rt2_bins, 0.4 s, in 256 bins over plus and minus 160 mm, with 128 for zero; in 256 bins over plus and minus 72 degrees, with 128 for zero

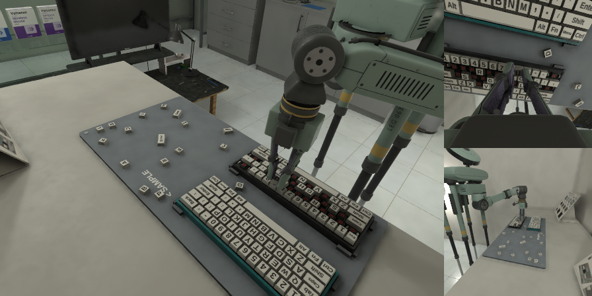R 595 113 70, 1 0 -100, 32 -95 1, 15. Camera 949 334 440, -51 -59 -62, -79 60 8

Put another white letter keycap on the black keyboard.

0 110 144 127 128 128 112 227
